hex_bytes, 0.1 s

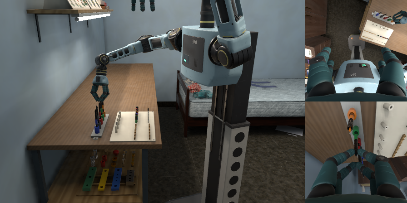R -297 474 1313, -6 93 -37, 98 -1 -17, 4, tips 19 -9 131, 19 10 131, -19 6 130, -19 -7 130. L -38 -6 1007, 0 100 0, -32 0 95, 112, tips 19 66 131, 19 -66 131, -19 -66 131, -19 66 131. Base. Camera 614, 0 35 94, 100 0 0

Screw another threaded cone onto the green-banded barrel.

8097DC7FB90A7E9A88FFF800800800800800800800800800800800800800800800800800800000800800800800800800800800800800800800800800800
